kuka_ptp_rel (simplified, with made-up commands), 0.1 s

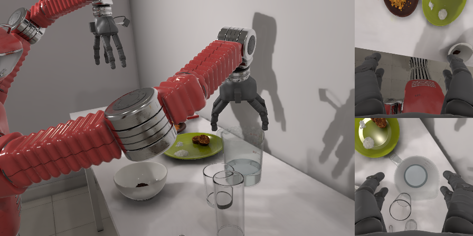R joints 127 47 -95 68 -72 87 -113, 693 -328 181, 24 25 -94, 73 -69 0, 118, tips 18 -67 147, 18 67 147, -18 67 147, -18 -67 147. L joints 158 20 -109 77 -43 104 -36, 504 94 340, 0 0 -100, 0 -100 0, 126, tips 18 74 147, 18 -74 147, -18 -74 147, -18 74 147. Torso joints 209. Camera 127 -946 483, 49 81 -32, 84 -53 -8

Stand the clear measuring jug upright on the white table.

R: PTP_REL {A1 0.97, A2 0.40, A3 -1.38, A4 2.04, A5 -0.43, A6 -1.91, A7 5.06}
R: GRIP(100.9)
R: SET_thumb({thumb_x 0.0, thumb_y 1.7, thumb_z -0.5})
R: SET_index({index_x 0.0, index_y -3.2, index_z -0.4})
R: SET_middle({middle_x 0.0, middle_y -3.5, middle_z -0.5})
R: SET_ring({ring_x 0.0, ring_y 3.3, ring_z -0.5})
